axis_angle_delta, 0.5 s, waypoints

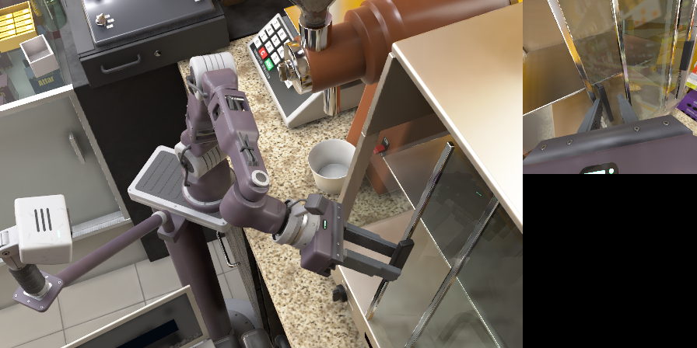R 581 -187 336, 82 26 -51, 36 -93 10, 35. Camera 730 -736 1286, -34 52 -78, 90 43 -10

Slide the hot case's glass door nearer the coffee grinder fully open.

position: 2.4 -2.7 0.0; rotation: -0.30 -0.26 -0.92 0.9; gripper: 3.4
